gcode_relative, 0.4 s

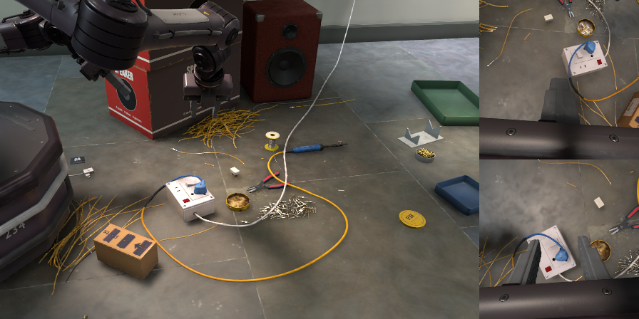R 462 -402 281, 28 32 -91, 66 -75 -6, 42. L 398 -191 306, 35 -52 -78, -75 -66 10, 0. Camera -326 -1000 798, 71 44 -56, 54 -84 3

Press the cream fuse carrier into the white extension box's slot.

T1 G91 G1 X57.6 Y-10.6 Z-6.1 A-2.4 B-0.2 C13.4 S42.4
T2 G91 G1 X25.3 Y-35.9 Z-3.6 A-5.0 B-9.8 C-11.8 S0.5
